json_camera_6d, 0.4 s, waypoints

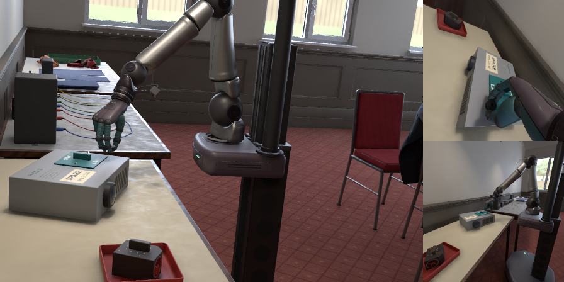R -295 17 1580, -9 97 22, -49 15 -86, 19, tips 15 28 124, 24 62 126, 7 61 125, -10 42 56, -22 41 51. Camera 539, 9 -97 -23
{"arm": {"position": [-0.295, 0.017, 1.580], "rotation": [0.866, 0.183, -0.465, -0.492, 0.151, -0.857], "gripper": 0.019, "thumb": [0.015, 0.028, 0.124], "index": [0.024, 0.062, 0.126], "middle": [0.007, 0.061, 0.125], "ring": [-0.010, 0.042, 0.056], "little": [-0.022, 0.041, 0.051]}}

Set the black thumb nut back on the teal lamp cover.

{"arm": {"position": [-0.360, 0.011, 1.592], "rotation": [0.798, 0.202, -0.568, -0.597, 0.130, -0.792], "gripper": 0.004, "thumb": [0.017, 0.041, 0.121], "index": [0.023, 0.053, 0.123], "middle": [0.006, 0.056, 0.123], "ring": [-0.010, 0.043, 0.056], "little": [-0.021, 0.041, 0.052]}}
